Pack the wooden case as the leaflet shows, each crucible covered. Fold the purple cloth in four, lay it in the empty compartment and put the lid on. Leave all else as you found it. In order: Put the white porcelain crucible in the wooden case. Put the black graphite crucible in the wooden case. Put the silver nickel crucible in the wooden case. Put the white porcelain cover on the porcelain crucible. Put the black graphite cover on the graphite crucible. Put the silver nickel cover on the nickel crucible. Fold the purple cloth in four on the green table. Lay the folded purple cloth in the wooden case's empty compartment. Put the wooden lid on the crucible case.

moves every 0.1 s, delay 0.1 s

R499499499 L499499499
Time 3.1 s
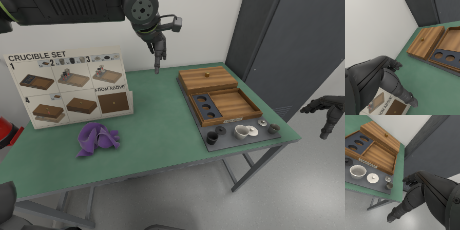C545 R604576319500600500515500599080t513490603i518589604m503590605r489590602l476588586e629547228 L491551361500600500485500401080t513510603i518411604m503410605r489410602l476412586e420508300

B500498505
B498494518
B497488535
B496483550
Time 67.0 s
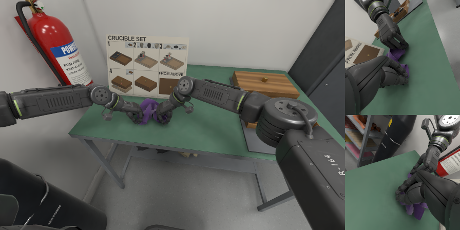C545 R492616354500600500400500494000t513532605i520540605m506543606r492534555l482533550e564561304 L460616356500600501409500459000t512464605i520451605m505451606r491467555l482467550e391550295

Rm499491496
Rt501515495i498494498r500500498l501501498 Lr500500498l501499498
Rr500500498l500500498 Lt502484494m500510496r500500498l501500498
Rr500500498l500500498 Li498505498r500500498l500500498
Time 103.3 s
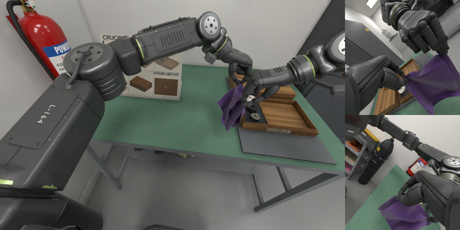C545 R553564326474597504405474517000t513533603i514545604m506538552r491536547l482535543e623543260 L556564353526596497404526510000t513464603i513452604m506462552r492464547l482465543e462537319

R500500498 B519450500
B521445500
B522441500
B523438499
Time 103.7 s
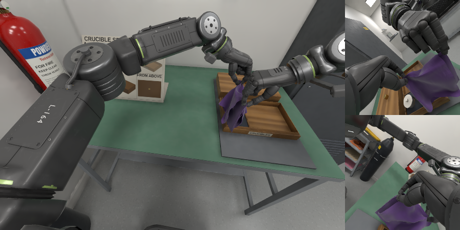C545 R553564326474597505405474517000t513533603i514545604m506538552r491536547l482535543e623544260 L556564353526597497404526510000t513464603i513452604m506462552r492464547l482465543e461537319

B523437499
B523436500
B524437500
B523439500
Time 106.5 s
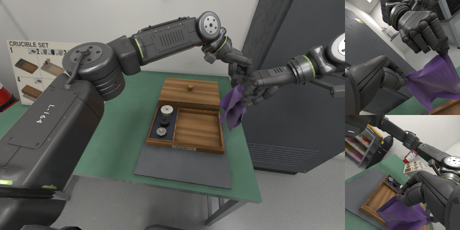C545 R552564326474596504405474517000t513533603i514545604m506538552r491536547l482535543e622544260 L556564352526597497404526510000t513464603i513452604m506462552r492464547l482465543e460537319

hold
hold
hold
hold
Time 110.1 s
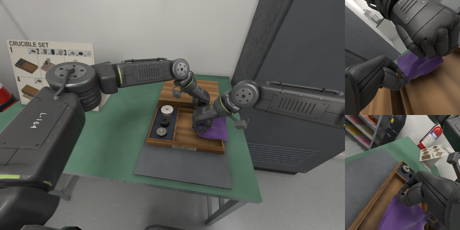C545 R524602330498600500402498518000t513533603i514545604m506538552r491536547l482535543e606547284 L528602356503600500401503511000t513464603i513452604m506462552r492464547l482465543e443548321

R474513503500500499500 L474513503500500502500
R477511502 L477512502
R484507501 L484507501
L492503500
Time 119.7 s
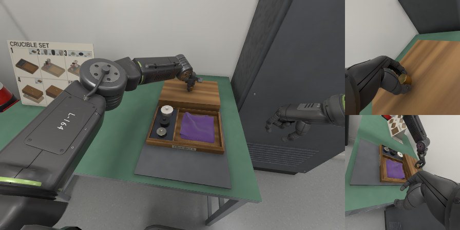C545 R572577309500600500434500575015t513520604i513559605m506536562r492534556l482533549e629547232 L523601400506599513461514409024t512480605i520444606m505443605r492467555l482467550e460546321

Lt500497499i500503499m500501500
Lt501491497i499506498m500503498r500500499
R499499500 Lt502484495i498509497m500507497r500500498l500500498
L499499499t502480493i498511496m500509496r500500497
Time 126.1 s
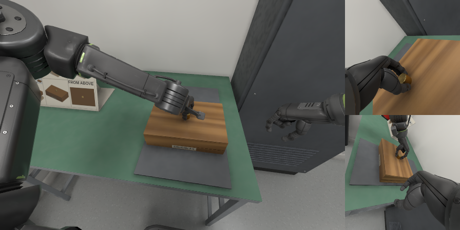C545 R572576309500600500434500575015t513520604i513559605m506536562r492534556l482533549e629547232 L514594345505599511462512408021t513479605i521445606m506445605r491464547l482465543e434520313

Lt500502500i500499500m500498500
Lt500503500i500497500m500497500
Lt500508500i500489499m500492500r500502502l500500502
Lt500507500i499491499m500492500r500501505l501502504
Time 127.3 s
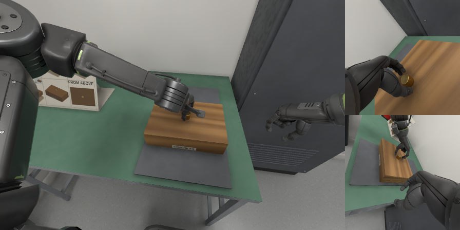C545 R572576309500600500434500575015t513520604i513559605m506536562r492534556l482533549e629547232 L514592345505599511462512408040t513487605i520434605m506434605r492466555l482468550e434519312

L490460485e486477482
L483463475e480476479
L477468464e474478476
L472472458e470482475
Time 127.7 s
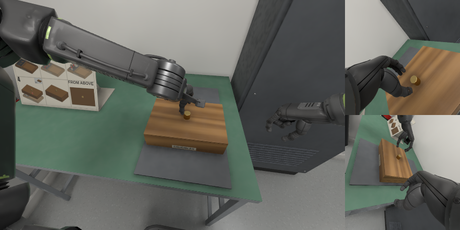C545 R572576309500600500434500575015t513520604i513559605m506536562r492534556l482533549e629547232 L510579339505599511462512408040t513487605i520434605m506434605r492466555l482468550e429512307

L471475456e469485474
L473478459e471488475
L478482465e476491478
L482486473
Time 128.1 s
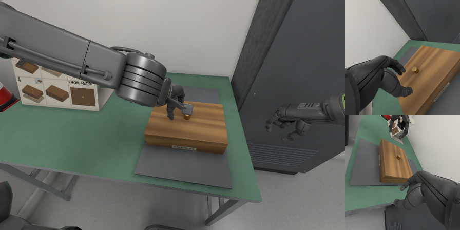C545 R572576309500600500434500575015t513520604i513559605m506536562r492534556l482533549e629547232 L501570325505599512462513408040t513487605i520434605m506434605r492466555l482468550e419506298

L488491482
L493495490
hold
hold
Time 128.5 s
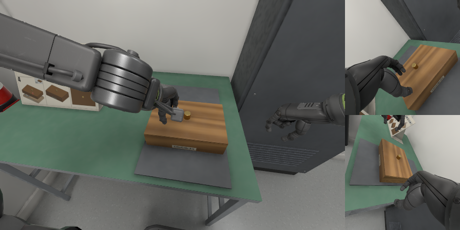C545 R572576309500600500434500575015t513520604i513559605m506536562r492534556l482533549e629547232 L498567320505599511462512408040t513487605i520434605m506434605r492466555l482468550e413505293

hold
hold
hold
hold
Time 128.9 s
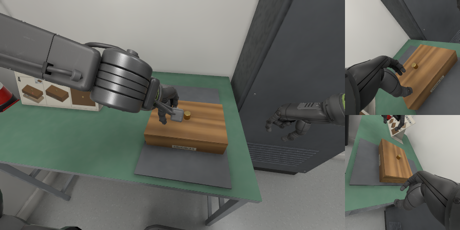C545 R572576309500600500434500575015t513520604i513559605m506536562r492534556l482533549e629547232 L498567319505599511462512408040t513487605i520434605m506434605r492466555l482468550e413505293

hold
hold
hold
hold
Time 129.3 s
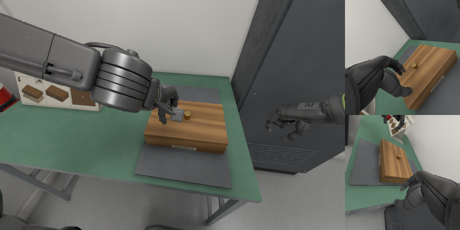C545 R572576309500600500434500575015t513520604i513559605m506536562r492534556l482533549e629547232 L498567319505599511462512408040t513487605i520434605m506434605r492466555l482468550e413505293

done
